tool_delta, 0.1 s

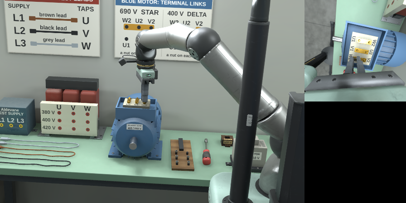R -10 556 1597, 0 100 0, -23 0 97, 9. Camera 800, 1 34 94, 100 -4 0

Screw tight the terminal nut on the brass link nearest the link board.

R499500501500499556491
